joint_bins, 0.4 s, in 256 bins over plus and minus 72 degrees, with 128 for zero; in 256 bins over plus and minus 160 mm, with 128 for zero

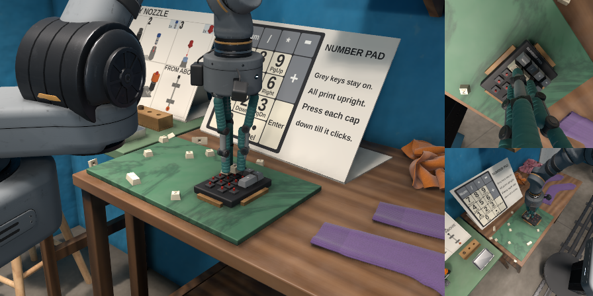R joints 55 -53 32 112 -11 42 -87, 498 -140 842, 0 0 -100, 97 -26 0, 18. Torso joints 702. Camera -237 -482 1197, 83 41 -37, 44 -90 1

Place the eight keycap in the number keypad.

128 128 129 128 128 127 128 65 128
